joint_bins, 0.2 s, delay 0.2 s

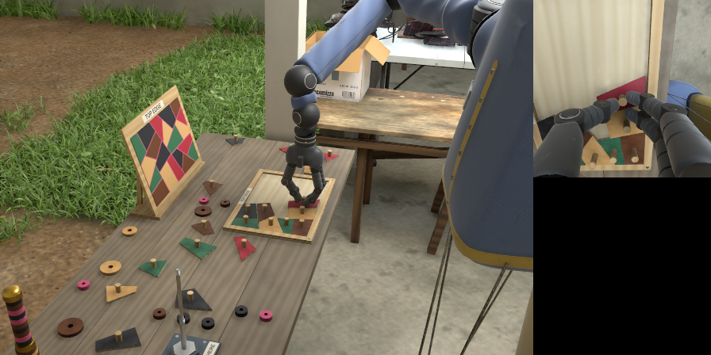R joints 90 70 -121 123 -64 -17 -29, 512 -442 41, 0 0 -100, -98 20 0, 8, tips 0 -16 176, 15 15 178, -15 14 178. Torso joints 833. Base. Camera 358 1130 966, 15 -87 -48, -99 -17 0

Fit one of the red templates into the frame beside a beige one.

128 128 128 128 128 127 128 10 128 128 128 128 128 128 128 128 128 128 128 128 128
